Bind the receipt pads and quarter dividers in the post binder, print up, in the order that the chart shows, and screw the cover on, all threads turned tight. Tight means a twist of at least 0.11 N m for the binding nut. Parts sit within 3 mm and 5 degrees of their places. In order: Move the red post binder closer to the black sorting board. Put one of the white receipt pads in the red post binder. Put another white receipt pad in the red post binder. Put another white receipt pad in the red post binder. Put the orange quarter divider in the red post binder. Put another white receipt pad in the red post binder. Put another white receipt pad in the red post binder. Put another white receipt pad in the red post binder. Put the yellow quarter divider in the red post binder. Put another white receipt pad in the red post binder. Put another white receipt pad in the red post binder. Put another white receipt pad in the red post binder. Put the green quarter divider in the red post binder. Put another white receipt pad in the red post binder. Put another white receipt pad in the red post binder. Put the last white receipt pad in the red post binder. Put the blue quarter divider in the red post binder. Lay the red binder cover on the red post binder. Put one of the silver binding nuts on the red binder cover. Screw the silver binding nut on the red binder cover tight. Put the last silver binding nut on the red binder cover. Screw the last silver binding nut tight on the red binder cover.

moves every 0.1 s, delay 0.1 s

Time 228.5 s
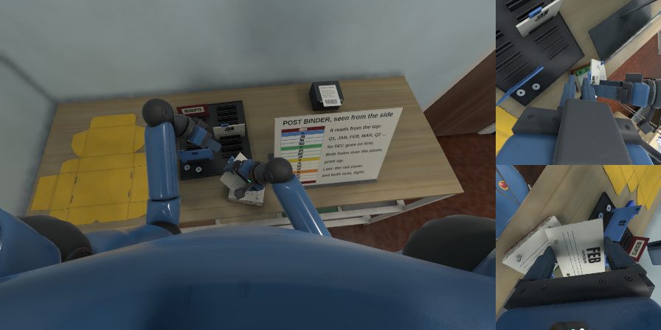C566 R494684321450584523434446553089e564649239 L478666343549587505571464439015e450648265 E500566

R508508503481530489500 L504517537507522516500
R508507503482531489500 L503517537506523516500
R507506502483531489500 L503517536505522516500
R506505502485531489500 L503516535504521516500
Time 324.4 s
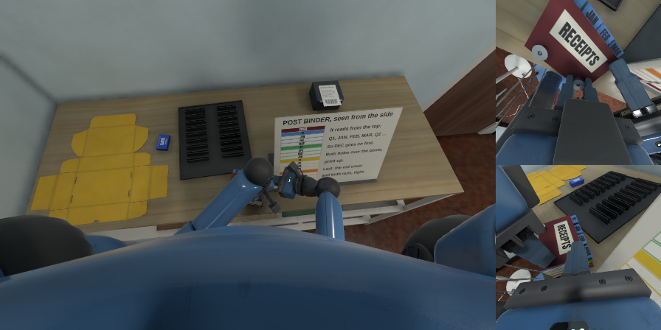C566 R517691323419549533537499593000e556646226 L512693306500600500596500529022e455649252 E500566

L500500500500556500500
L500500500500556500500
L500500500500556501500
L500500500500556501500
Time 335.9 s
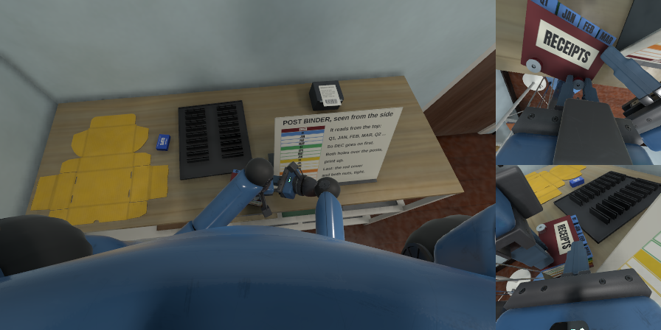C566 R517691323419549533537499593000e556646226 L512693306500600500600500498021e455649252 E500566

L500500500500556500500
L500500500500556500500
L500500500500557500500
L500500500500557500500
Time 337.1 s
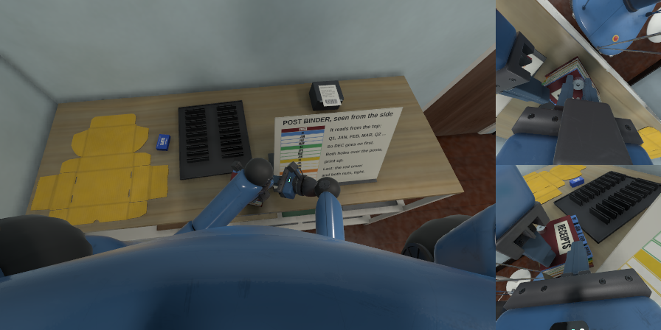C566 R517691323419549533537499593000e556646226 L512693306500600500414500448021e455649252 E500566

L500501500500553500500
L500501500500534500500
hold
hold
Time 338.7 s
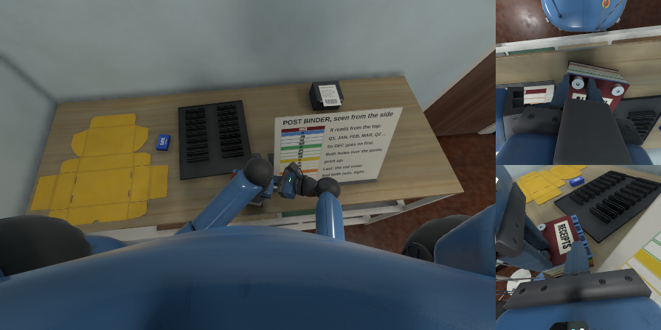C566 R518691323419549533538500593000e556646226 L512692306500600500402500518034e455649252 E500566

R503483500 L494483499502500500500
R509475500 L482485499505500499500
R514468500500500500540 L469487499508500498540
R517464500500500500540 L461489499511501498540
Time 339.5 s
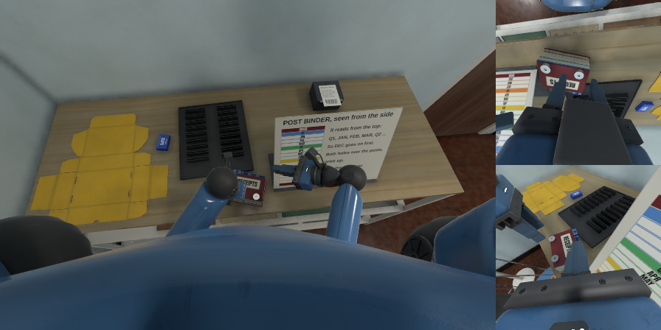C566 R528667323420550533537500593000e553647228 L490680306505598521402501519051e440647233 E500566

R519467501500500500540 L460493499512499499528
R515472501500500500540 L465493499510499499500
R510481501500499500540 L476495499507499500500
R505492501500499501540 L490498500
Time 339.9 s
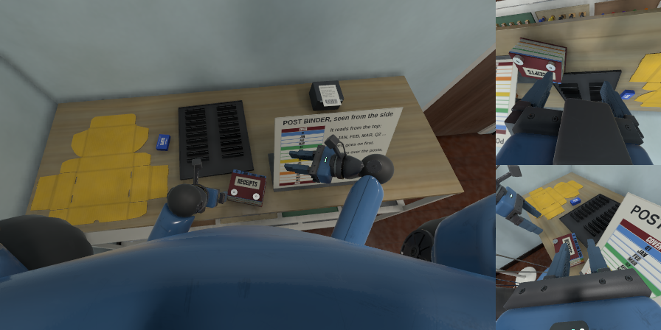C566 R536652323420550533538499593042e553648235 L472677305508592537402501518094e434640212 E500566

R501499501500500501537 L498501501501500500500
L500501501
R500500500
hold
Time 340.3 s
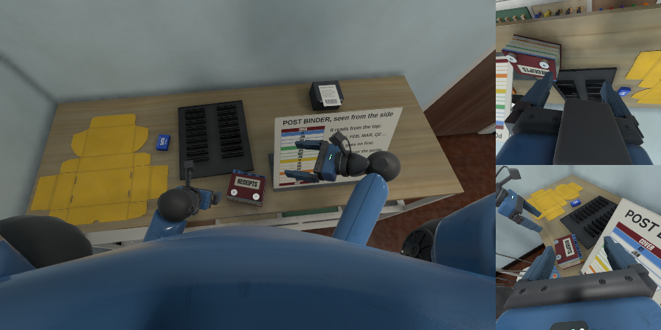C566 R537650324419549533537500593094e553648236 L469676305508591540402500518094e435639208 E500566

hold
hold
hold
hold
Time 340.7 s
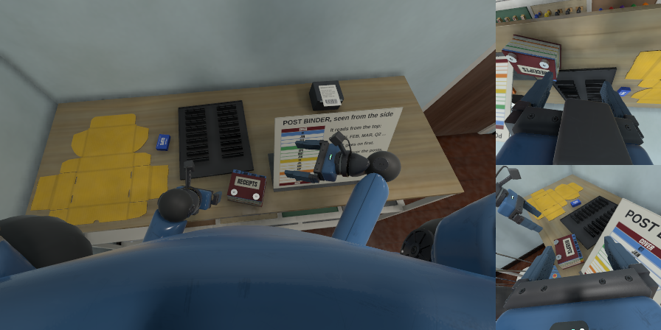C566 R537650324419549533537500593094e553648236 L469676305508591540402500518094e435639209 E500566

hold
hold
hold
hold
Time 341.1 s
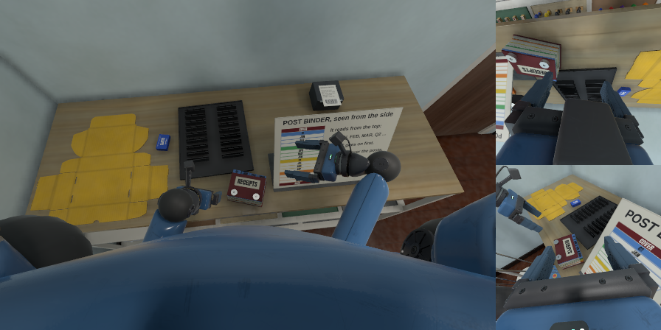C566 R537650324419549533537500593094e553648236 L469676305508591540402500518094e435639209 E500566

hold
hold
hold
hold
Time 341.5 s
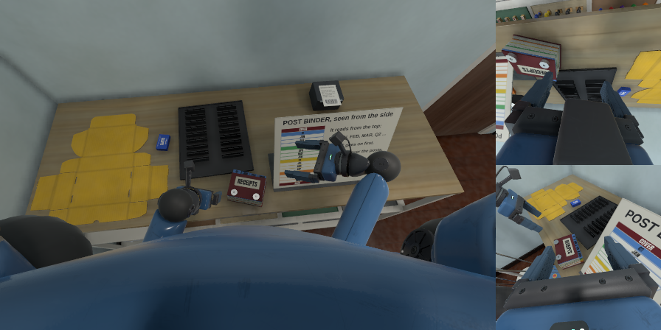C566 R537650324419549533537500593094e553648236 L469676305508591540402500518094e435639209 E500566

done
